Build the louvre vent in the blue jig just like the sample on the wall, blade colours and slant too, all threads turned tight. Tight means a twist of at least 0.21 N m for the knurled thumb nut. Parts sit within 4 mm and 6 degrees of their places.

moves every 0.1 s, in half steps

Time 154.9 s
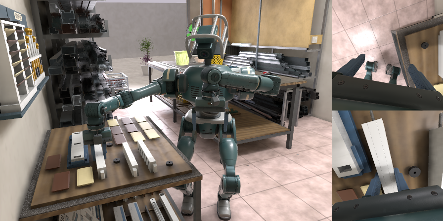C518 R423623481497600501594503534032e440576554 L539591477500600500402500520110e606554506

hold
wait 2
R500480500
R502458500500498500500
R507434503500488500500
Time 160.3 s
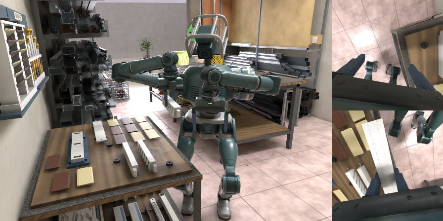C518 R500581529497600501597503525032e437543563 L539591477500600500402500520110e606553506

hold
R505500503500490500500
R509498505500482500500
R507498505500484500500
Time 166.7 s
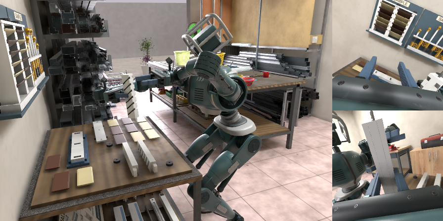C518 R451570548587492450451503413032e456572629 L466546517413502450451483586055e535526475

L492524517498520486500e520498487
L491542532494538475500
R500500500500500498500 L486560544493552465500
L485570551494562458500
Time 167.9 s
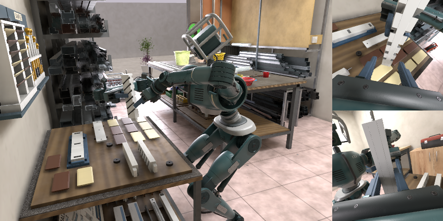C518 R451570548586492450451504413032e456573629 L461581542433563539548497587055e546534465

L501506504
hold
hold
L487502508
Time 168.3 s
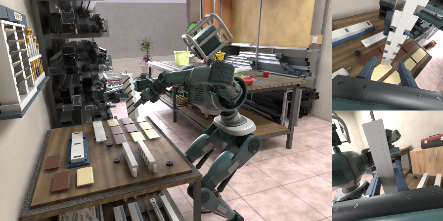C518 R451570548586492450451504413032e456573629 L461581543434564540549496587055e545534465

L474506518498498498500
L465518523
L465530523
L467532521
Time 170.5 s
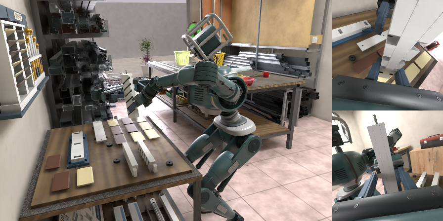C518 R446571551586492450451504413054e456573627 L451588549435565539548497587032e533534472

R487490546 L498480476498492502500
R521476545e493488574 L473488470498486502500
R554464535e498484595 L443500468498480502500
R569458526e501478591 L424508465500476502500
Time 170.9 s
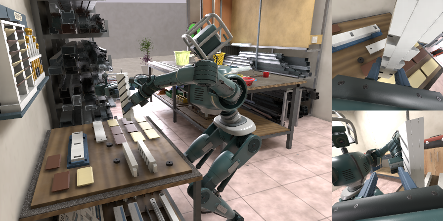C518 R452565560586492450451504413054e455571640 L443586542430564530538498592032e533533472

R547436517 L409512457499470504500
R515414504 L391516447499464506500
R483422492 L380518443499460506500
R466452489 L378520443499458506500e433522552
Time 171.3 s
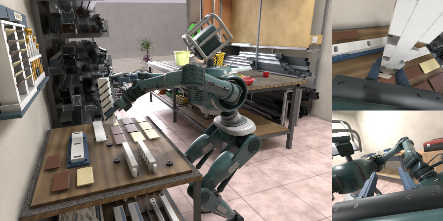C518 R454551560586492450450504413054e456564645 L421590531423562511513499599032e522538478

R472478490 L380522443499458506500e430526563
L383524445499458506500
R498500498 L387530444497456507500
L393532447497456507500
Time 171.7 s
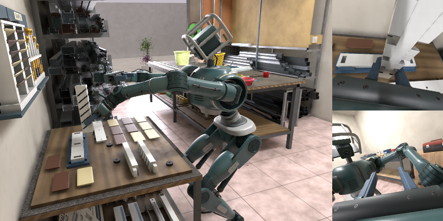C518 R451549559586492450450504413054e455563640 L397595520421560486483500598032e507545493

L419532459499462506500
L450526473499472504500
L476516485499484504500
hold
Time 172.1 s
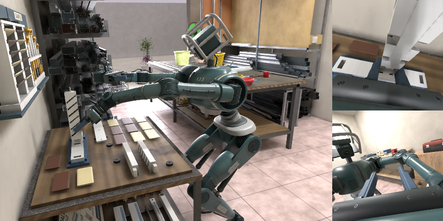C518 R451549559586492450450504413054e455563640 L387600515423557472466500594032e499554506

hold
L500498502
hold
L496508501
L494518501499502504500
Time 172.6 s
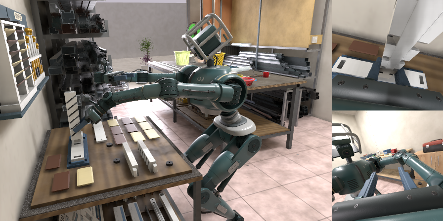C518 R451549559586492450450504413054e455563640 L387601515423557472466500594032e499555506

L496526501
L498526500
L500524498
L498522500
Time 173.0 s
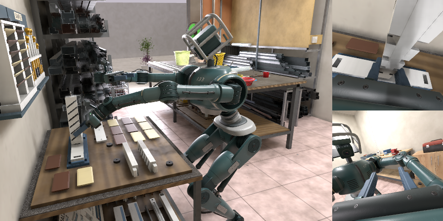C518 R451549559586492450450504413054e455563640 L386606515422556473467500594032e498558506

L500508500
hold
hold
R500484500 L500502500500500500522
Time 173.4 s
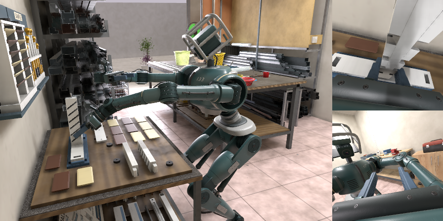C518 R451549559586492450450504413054e455563640 L386607515422556473467500594032e498559506

R500462500
R502430502
R502412502 L504498501
R502418502 L515490506
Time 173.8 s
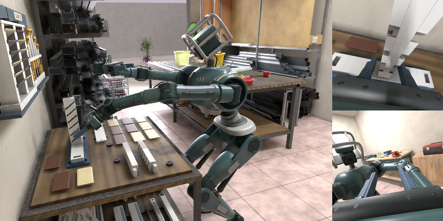C518 R451534559586492450450504413054e456557638 L387607515422556473467500594054e498559506

R502444500 L527480508
R500472500 L542468514
L559462518
L577472515
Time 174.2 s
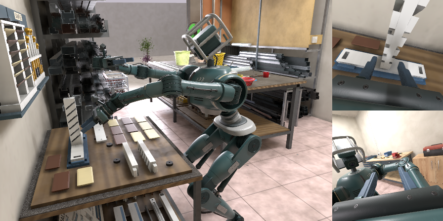C518 R451529559586492450450504413054e457554636 L397601518421555472467500594054e502550500

L588488507
L575498501
L551500501
L524502500
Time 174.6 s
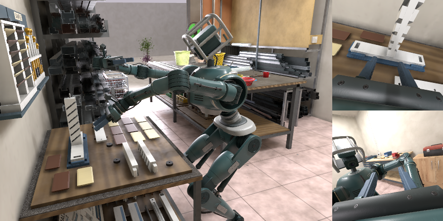C518 R451529559586492450450504413054e457554636 L410600519421555473467500594054e509544491

hold
hold
hold
B500500502
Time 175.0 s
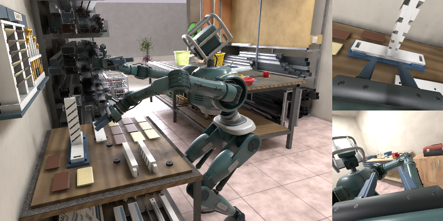C518 R451529559586492450450504413054e457554636 L411600519422556472467500594054e509544491

B499502511
B497506526
L502500498 B495510542
B493512556
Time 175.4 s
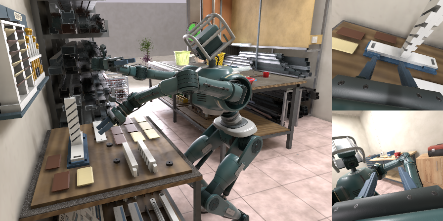C518 R456529548590492458458504409054e455554627 L420600504424556466459500591054e517544486

B492514566
B492515571
B492516573
B492516571
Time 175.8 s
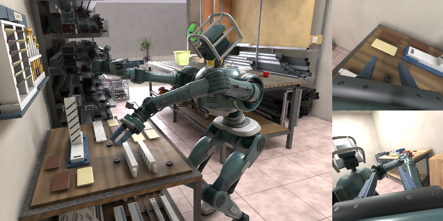C518 R472529522597492477478504403054e455554600 L446600471433556451441500581054e544544474

B492514565
B493512554
B495509541
B497505525
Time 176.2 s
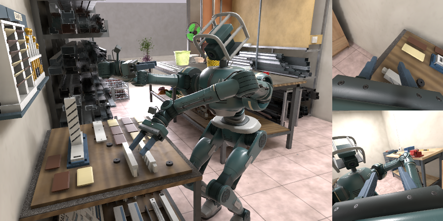C518 R487529505599492492492504400054e459554579 L468600452441556442430500571054e568544468

B499502512
R496500503498500500500 B501502512
B504504524
B506507541
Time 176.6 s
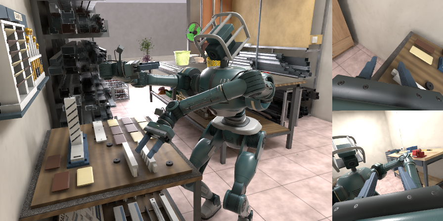C518 R491529500600492497497503400054e460554572 L476600445444556439426500567054e574544467

B507509555
B508511566
R502500500 B509512572
B509512574
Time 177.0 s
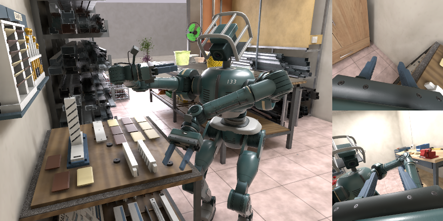C518 R510529479598492516517503401054e464554546 L504600422457556429414500552054e595544463

B508512571
B507511566
B507509555
B506507542
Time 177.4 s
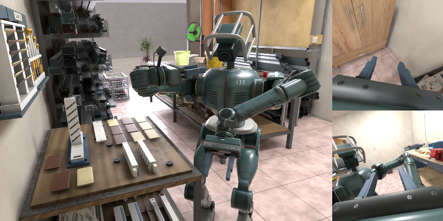C518 R530529463594492534534503406054e474554519 L535600406470556423407500536054e618544463

B503504527
B501502513
B502500511
B506498522
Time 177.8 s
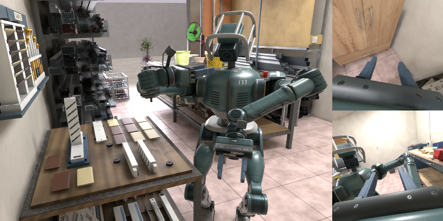C518 R535529460592492538539503408054e478554512 L543600403474556421405500531054e625544464

B511498540
B514498554
B517498565
B518497571
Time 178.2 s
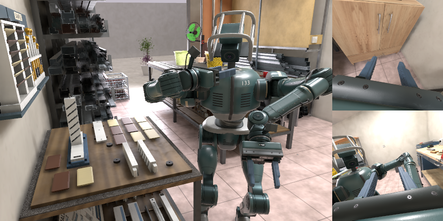C518 R550529448585492553553503415054e484554493 L567600394487556418401500515054e637544466

B519497574
B518497572
B517497567
B514498557
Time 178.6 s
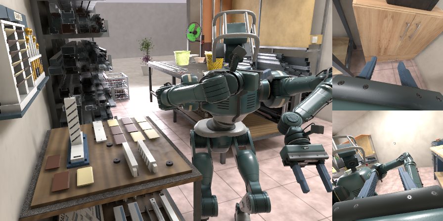C518 R572529438572492569569503428054e499554467 L599600388504556417400500495054e653544473

B511498543
B507499528
B503499513
hold
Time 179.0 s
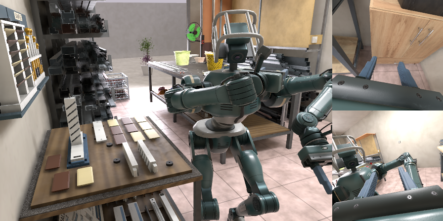C518 R580529435567492574574503433054e507554457 L611600387510556418401500488054e660544477

hold
hold
hold
R482508499501504506520
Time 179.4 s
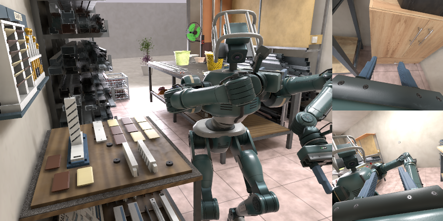C518 R579529435567492573574503433054e506554458 L610600387510556418401500488054e660544477

R459520496502510514500
R426534493504520524500
R404546492505526532500
R387554490505528536500
